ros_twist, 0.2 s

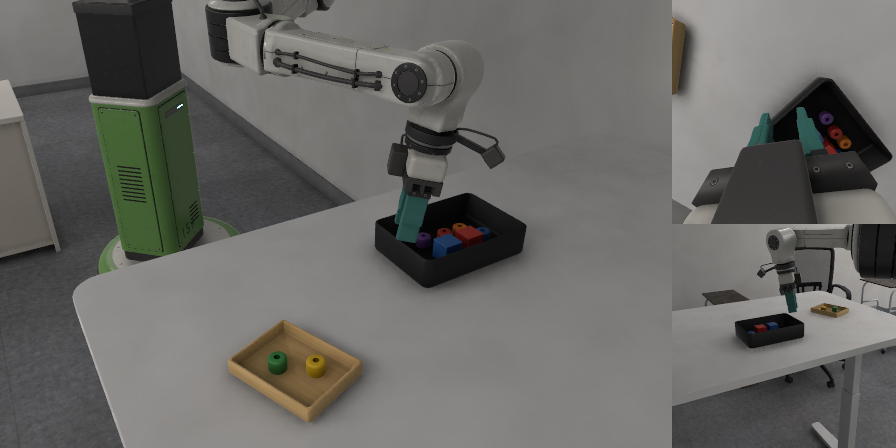R 617 -481 85, -17 -5 -98, -20 98 -1, 36. Camera 704 -1230 516, -22 84 -50, 97 25 0

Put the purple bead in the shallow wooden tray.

twist: {linear: {x: 0.045, y: 0.153, z: 0.001}, angular: {x: 0.04, y: -0.07, z: -0.71}}
gripper: {position: 0.036}
